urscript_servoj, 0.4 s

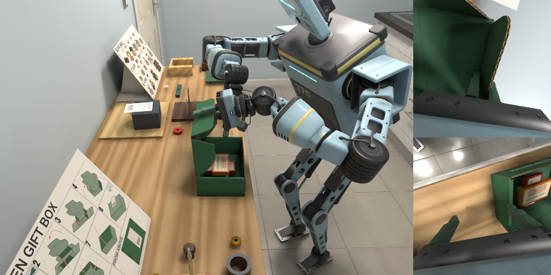R joints 122 21 -90 109 77 -79 115, 488 -1 70, 29 19 -94, 39 87 29, 110. L joints 106 45 -69 116 30 -51 -33, 637 118 227, 88 -41 -24, 22 -11 97, 12. Torso joints 390. Base. Camera 922 942 729, -29 -78 -56, -93 38 -4
servoj([2.1338, 0.3750, -1.5754, 1.9081, 1.3479, -1.3703, 2.0077]) # right
rq_move(0) # right
servoj([1.8560, 0.7936, -1.2019, 2.0159, 0.5270, -0.8978, -0.5733]) # left
rq_move(227) # left
set_torso([0.390])
set_base([0.000, 0.000, 0.0000])

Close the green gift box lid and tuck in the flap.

servoj([2.1315, 0.3584, -1.5889, 1.8875, 1.3608, -1.3864, 1.9937]) # right
servoj([1.5527, 0.7417, -1.0627, 1.9985, -0.0679, -0.7041, -0.3440]) # left
rq_move(228) # left
set_base([0.000, 0.000, -0.0004])
